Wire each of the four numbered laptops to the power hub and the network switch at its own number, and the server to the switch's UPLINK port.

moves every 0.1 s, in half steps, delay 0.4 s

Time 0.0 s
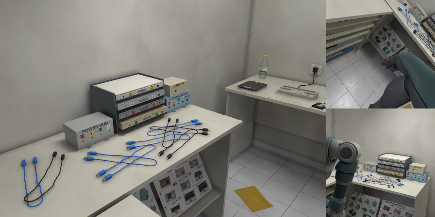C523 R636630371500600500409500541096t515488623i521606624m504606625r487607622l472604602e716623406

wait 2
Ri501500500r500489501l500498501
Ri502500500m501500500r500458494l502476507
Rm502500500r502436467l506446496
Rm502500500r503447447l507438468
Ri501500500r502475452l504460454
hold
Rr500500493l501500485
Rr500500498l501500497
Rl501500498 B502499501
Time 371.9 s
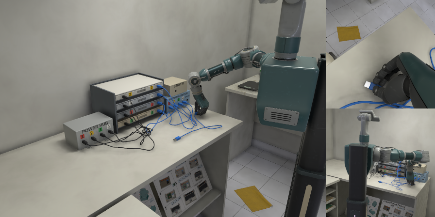C523 R551657609470589534583542463002t515536624i523551625m506554625r490541560l479540555e615571590

Rt500496500i501508501m500507500r500500502l500500503
Rt499496500i500504500m500504500r500500502
R501500498m500501500r500500501
R498500499497500495500t499495501i500502500m500502501r500499501
R496502499492500485500r500499501l501499501
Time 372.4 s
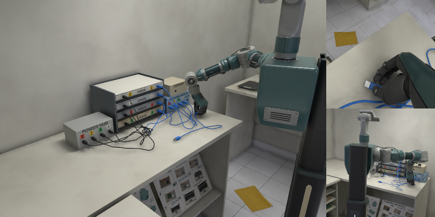C523 R551657609477592531586535462009t516535624i524559625m507559625r490542563l478540557e610571590

R496502499490500480500i500501500
R496502501491500478500r500499501
R497504501491500478500
R498506499491500478500
R499506497491500478500
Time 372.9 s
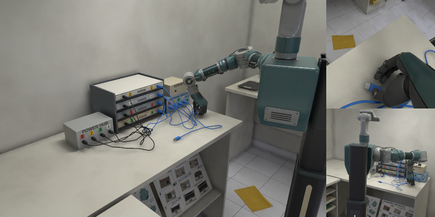C523 R551657609483595528588527461017t515531624i524563625m507562625r490541565l479539559e607572589

R501508498491500476500t500502500
R503510499492498480500
Rt499505499
Rt500504499
Rt500502500m500501500
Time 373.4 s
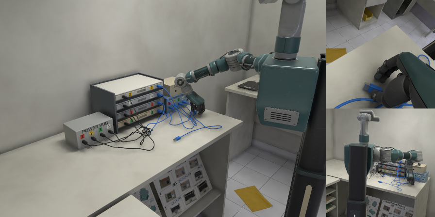C523 R549657609502598520591507459021t515526625i524562625m507563626r490540566l479539560e595574586

hold
Rm500502501
hold
Rm500502501
Rt500503500i500498500m500500501
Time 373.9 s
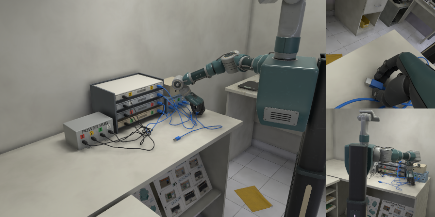C523 R550658610508598517592499460016t515531624i524562625m506561625r490540566l479539560e590576584

Rt500505499m500499500
Rt501512497i499495499m500496499r500500498l500500498
Rt502518494i499492498m499492497r500500497
Rt502520493i499491497m499491496l501500497
Rt501513496i499494498m500494498r500500497l501501497
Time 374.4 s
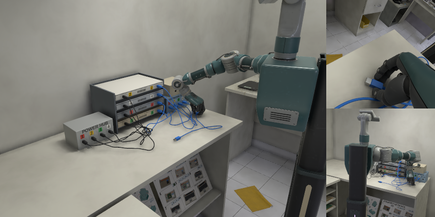C523 R550658610508598517592499460015t515532625i524562625m506561625r490540566l479539560e590576584

Rt501511496i499495498r500500497
Rt501510497l501500498
R501498498m499495499r500500497l500500498
Rt501510497l500500498
Rr500501497l500500498
